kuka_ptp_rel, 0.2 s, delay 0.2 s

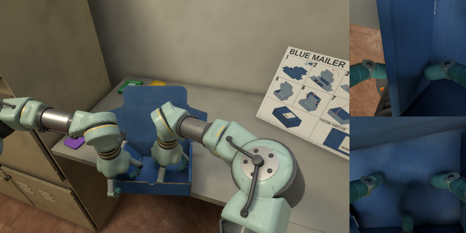R joints 115 14 -116 87 -85 80 -24, 523 -25 20, 3 11 -99, -43 -90 -11, 76, tips 0 -47 146, 38 22 145, -40 23 146. L joints 110 27 -99 112 -108 102 5, 435 90 33, 5 2 -100, 69 -73 2, 49, tips 0 32 134, 28 -16 136, -29 -17 136. Torso joints 133. Base. Camera 136 -226 615, 71 29 -64, 34 -94 -5

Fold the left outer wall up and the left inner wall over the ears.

R: GRIP(94.0)
L: PTP_REL {A1 0.07, A2 -0.08, A3 -1.25, A4 -0.27, A5 0.68, A6 -0.18, A7 -7.89}
L: GRIP(43.5)
L: SET_thumb({thumb_x 0.0, thumb_y -5.9, thumb_z -2.3})
L: SET_index({index_x -4.7, index_y 2.3, index_z -1.9})
L: SET_middle({middle_x 5.3, middle_y 3.3, middle_z -0.8})
